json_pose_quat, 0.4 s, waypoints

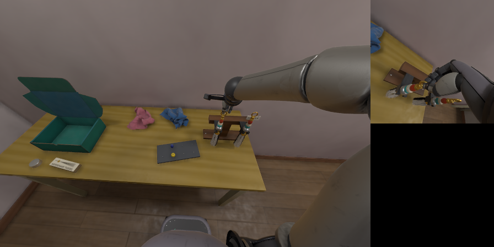R 542 -156 308, -1 0 -100, 94 -33 -1, 1, tips 14 32 104, 17 44 105, 4 48 104, -11 42 103. Base. Camera 128 1 693, 65 3 -76, 5 -100 0
{"arm": {"position": [0.542, -0.156, 0.308], "rotation": [0.003, -0.815, -0.579, 0.002], "gripper": 0.001, "thumb": [0.014, 0.032, 0.104], "index": [0.017, 0.044, 0.105], "middle": [0.004, 0.048, 0.104], "ring": [-0.011, 0.042, 0.103]}, "base": [0.000, 0.000, 0.000]}

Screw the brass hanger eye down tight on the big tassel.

{"arm": {"position": [0.542, -0.154, 0.308], "rotation": [0.004, -0.813, -0.583, 0.002], "gripper": 0.000, "thumb": [0.017, 0.050, 0.096], "index": [0.017, 0.035, 0.101], "middle": [0.003, 0.042, 0.102], "ring": [-0.011, 0.043, 0.103]}}
